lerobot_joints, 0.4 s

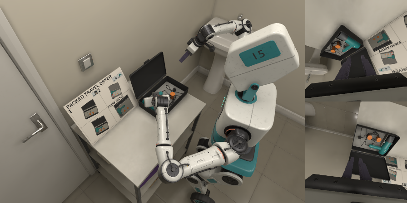R joints 140 51 -107 113 103 -90 67, 462 -241 305, 43 -7 -90, 15 99 0, 20. L joints 95 51 -81 113 89 -57 13, 524 74 217, 44 -55 -71, 79 62 0, 42. Torso joints 315. Base. Camera 220 748 1106, 26 -57 -78, -90 -43 2
{"right_j1.pos": 139.8, "right_j2.pos": 51.0, "right_j3.pos": -106.8, "right_j4.pos": 112.6, "right_j5.pos": 102.5, "right_j6.pos": -89.7, "right_j7.pos": 66.8, "right_grip.pos": 16, "left_j1.pos": 95.1, "left_j2.pos": 50.9, "left_j3.pos": -80.7, "left_j4.pos": 112.8, "left_j5.pos": 88.7, "left_j6.pos": -56.9, "left_j7.pos": 13.1, "left_grip.pos": 33, "t1.pos": 315.0, "forward.pos": 0.0, "left.pos": 0.0, "turn_left.pos": 0.0}

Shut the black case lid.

{"right_j1.pos": 139.8, "right_j2.pos": 50.9, "right_j3.pos": -106.9, "right_j4.pos": 112.6, "right_j5.pos": 102.5, "right_j6.pos": -89.8, "right_j7.pos": 66.8, "right_grip.pos": 16, "left_j1.pos": 94.9, "left_j2.pos": 54.3, "left_j3.pos": -79.8, "left_j4.pos": 112.3, "left_j5.pos": 89.4, "left_j6.pos": -57.9, "left_j7.pos": 12.2, "left_grip.pos": 33, "t1.pos": 315.0, "forward.pos": 0.0, "left.pos": 0.0, "turn_left.pos": 0.0}
